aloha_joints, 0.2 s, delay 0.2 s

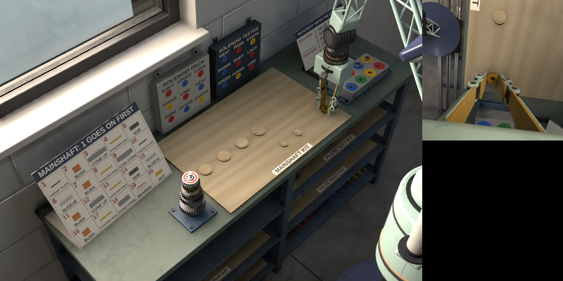R joints 21 45 125 -1 10 -111, 605 -227 39, 0 0 -100, 100 0 0, 35. Torso joints 153. Camera -238 1136 1531, 50 -45 -74, -68 -73 -2
[0.374, 0.780, 2.182, -0.017, 0.179, -1.931, 0.20, 0.153]

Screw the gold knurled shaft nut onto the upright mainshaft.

[0.334, 0.707, 2.204, -0.014, 0.227, -1.951, 0.14, 0.153]
